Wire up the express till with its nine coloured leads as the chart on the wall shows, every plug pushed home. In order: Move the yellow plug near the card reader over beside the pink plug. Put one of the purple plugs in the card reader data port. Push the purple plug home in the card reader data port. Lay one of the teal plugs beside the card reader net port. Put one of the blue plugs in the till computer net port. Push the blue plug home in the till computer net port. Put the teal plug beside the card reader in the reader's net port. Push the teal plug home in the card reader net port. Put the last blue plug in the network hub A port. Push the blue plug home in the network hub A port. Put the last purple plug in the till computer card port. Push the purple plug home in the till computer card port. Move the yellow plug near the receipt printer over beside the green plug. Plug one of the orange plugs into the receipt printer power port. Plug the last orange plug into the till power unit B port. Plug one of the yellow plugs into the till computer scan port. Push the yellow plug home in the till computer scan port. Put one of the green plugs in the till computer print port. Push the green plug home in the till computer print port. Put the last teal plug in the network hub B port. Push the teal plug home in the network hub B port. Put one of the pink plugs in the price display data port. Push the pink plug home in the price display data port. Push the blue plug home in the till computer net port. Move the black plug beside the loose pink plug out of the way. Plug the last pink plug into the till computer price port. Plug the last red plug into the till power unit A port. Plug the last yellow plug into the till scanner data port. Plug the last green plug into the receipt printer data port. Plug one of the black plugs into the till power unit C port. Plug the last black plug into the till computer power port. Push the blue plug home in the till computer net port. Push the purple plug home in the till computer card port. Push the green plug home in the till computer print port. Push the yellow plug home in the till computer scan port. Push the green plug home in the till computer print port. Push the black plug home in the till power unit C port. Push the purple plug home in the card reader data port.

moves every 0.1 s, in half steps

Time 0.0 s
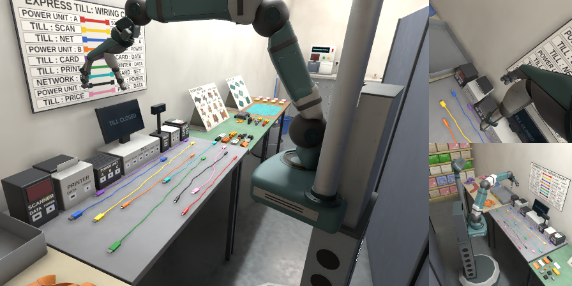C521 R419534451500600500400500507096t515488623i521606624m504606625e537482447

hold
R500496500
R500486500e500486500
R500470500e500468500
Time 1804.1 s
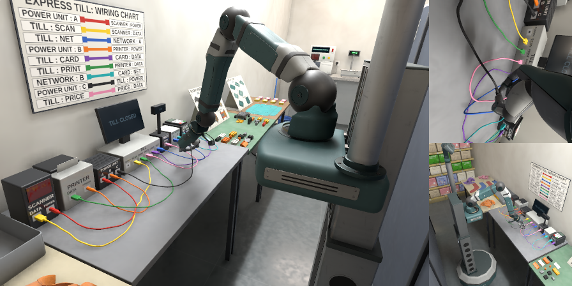C521 R477616531516568572408536487002t518534607i519557608m506545563e515485475

R419500438503450470500t503519488i504482487
R419500438503448472500t503522485i505480485
R419500438503448472500t503525483i505478483
R421502439503448472500t503527480i506476480
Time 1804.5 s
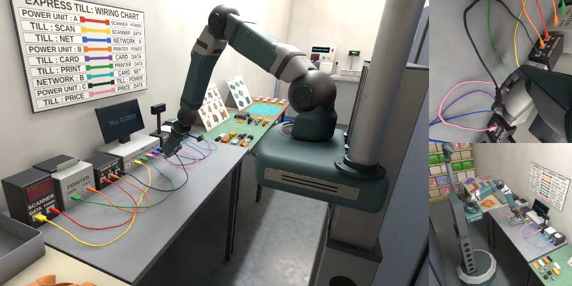C521 R461616520504564577425553460002t518534607i518556608m506545563e506485467

R421502439504448474500t504529477i507474477
R421502439504448476500
R419504442503452481500
R420508446502460483500
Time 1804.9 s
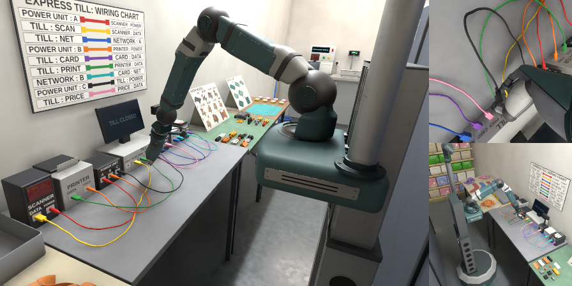C521 R444616508486562577457566438001t519535607i519557608m506545563e499489459

R429510454501470489500
R442514465500480494500
R453522479501488496500
R462532489500492498500
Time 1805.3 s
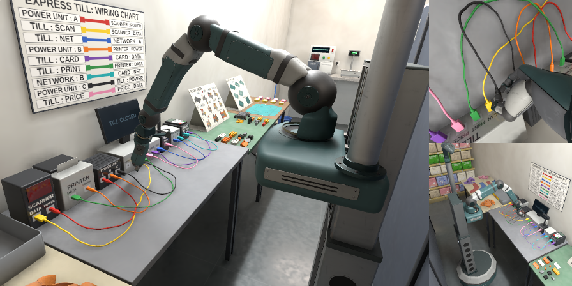C521 R428620499475563573476569432001t519535608i518556608m506545563e493496455

R470538497
R480534501500498500500t502528477i506475479
R490520502t502526480i506477482m500500499
R498506500t501522483i505480485m500501498
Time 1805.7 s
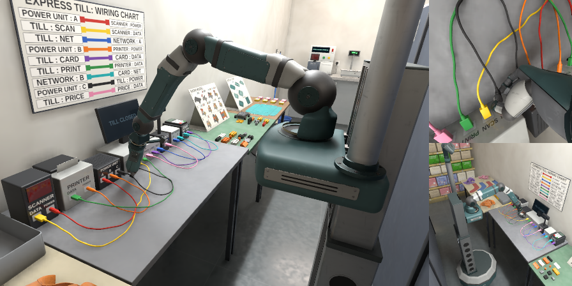C521 R423626499474564573478570431001t520535608i519556608m506545563e490503455

Rt500521486i504481488
Rt499517489i503484491
R498500500m500499500
R492498502
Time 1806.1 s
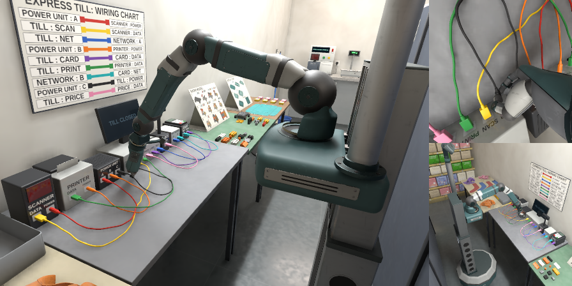C521 R423626499474563573478570432002t519534608i519556609m507546561e490504455

R486496501
R486498503
R491500504
R491500504
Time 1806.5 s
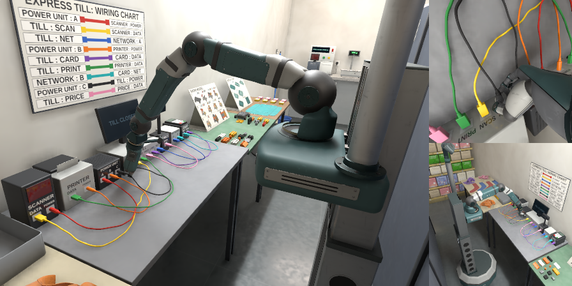C521 R421626499474564573478569431001t517535607i519556610m507545561e489505455

R491498504500500500500t503519489i503482487m500500501
R491500504t503521487i504479485
Rt503524485i504477482
Rt504527482i506475479
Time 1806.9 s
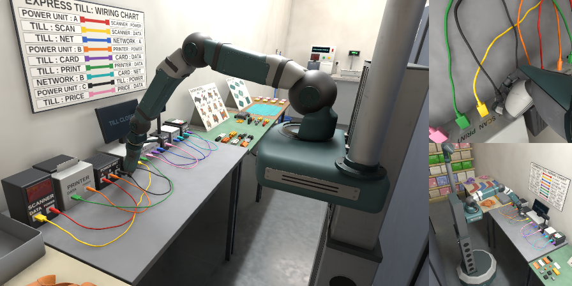C521 R421626499474564573478569431001t518535607i519556610m506545562e489506455

Rt504529479i506473476
R493498504t504531476i507471473
R499498502
R506498499
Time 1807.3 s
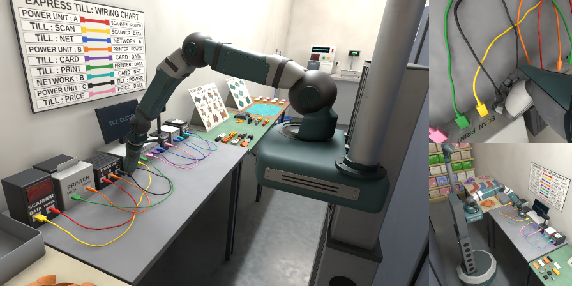C521 R421626499474564573478569431001t518535607i519557610m506545562e489505455

R512500497
R515500494t505530477i507471474
Rt504527481i506473478m500500499
R504500499t504523484i505476481m500501498
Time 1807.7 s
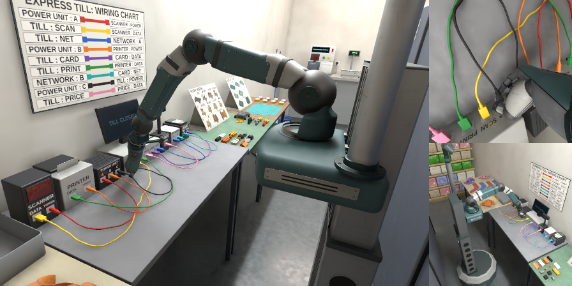C521 R423626499474564573478569431000t517536607i518557611m506545562e490503455

Rt503519488i504479485
Rt503517490i504482487
R500498500500502498500m500500501
R500498500495506495500
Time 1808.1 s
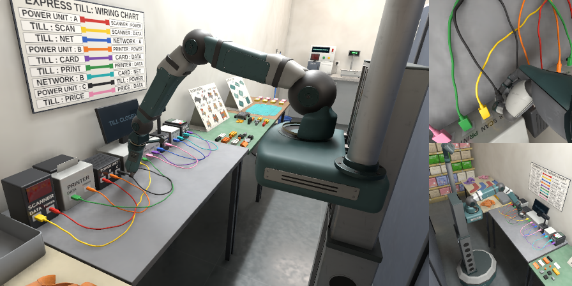C521 R423626499475564573478569431001t517535608i518557611m506546561e490503455

R500498502492510494500
R500500502492512492500
R500498502492510492500
R500500502495506495500
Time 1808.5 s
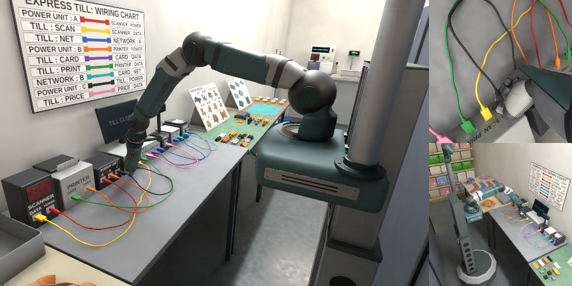C521 R423626499483569571477567429001t517535608i518557611m506546562e489505455

hold
hold
R502498500500500500500
hold
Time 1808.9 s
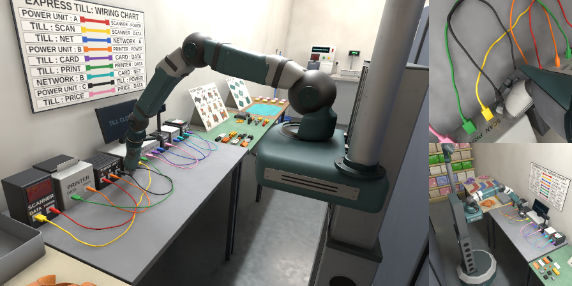C521 R424626499485570570476566429001t517535608i518557611m506546562e489505456

R498500500
R492504502
R488504503
R488502503
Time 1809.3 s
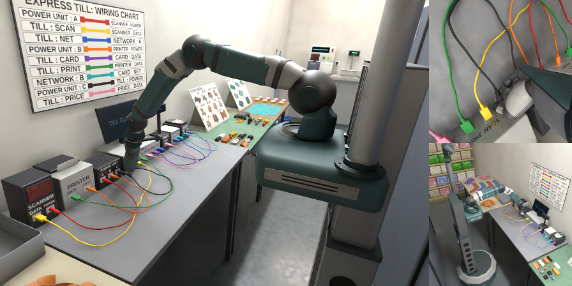C521 R422626499485570570476566429001t517535608i518557611m506546562e489507456

R490500502
R493500504
R493500504
R493500504t502519488i504481486m500499501
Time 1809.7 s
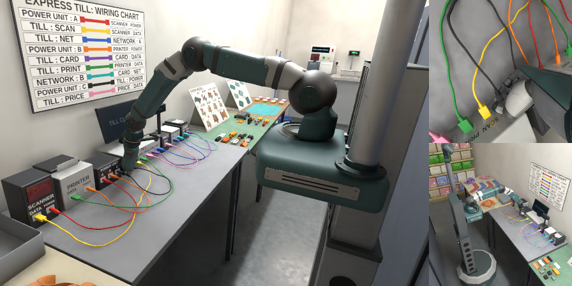C521 R421627500485570570477566429001t518535608i518557610m506546562e489508456

Rt503522486i505478484
Rt503525483i506476481
Rt503527480i506474478
Rt504530476i507471474
